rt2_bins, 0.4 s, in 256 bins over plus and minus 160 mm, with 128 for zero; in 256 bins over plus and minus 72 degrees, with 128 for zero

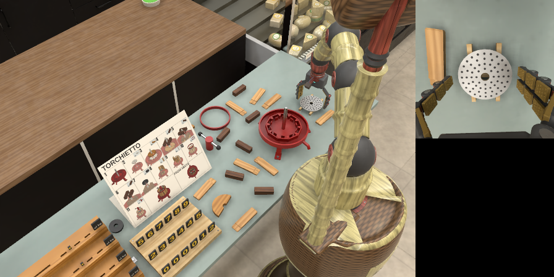R 518 -509 26, 0 0 -100, 98 20 0, 126. Base. Camera -259 725 1415, 52 -39 -76, -65 -76 -5

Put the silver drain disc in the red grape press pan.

0 128 128 124 128 128 128 72 128 128 128
